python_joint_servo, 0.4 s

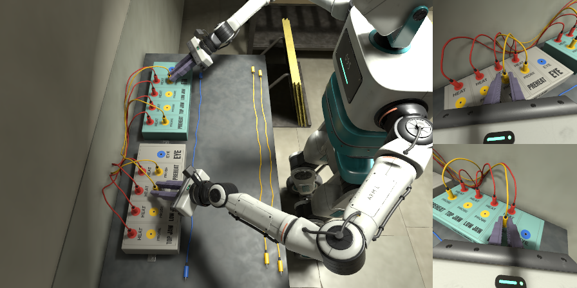R joints 84 52 -108 89 -139 18 52, 678 -239 78, 76 32 -57, 39 -92 0, 12. L joints 83 54 -107 91 -141 19 55, 672 246 80, 77 -31 -56, -37 -93 0, 21. Torso joints 386. Base. Camera 490 661 971, 1 -55 -83, -100 -3 1
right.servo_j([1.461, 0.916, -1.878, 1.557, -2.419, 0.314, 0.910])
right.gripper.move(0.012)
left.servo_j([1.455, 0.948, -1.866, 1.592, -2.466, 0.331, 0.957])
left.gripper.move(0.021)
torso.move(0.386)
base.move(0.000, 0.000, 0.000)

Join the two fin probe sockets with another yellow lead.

right.servo_j([1.478, 0.921, -1.894, 1.563, -2.401, 0.307, 0.893])
right.gripper.move(0.027)
left.servo_j([1.476, 0.951, -1.887, 1.599, -2.441, 0.332, 0.940])
left.gripper.move(0.027)
